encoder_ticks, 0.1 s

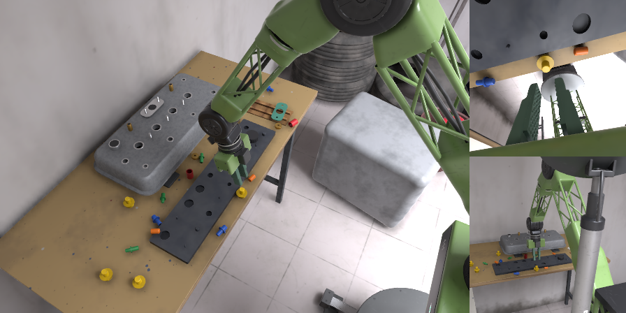R joints -2 41 111 1 43 2, 739 31 79, -26 0 -97, 0 -100 0, 22. Torso joints 623. Camera 459 569 933, 31 -55 -77, -87 -49 0
2021,2509,3316,2056,2536,2070,22,623

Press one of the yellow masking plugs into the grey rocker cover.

2019,2527,3310,2057,2523,2070,22,624
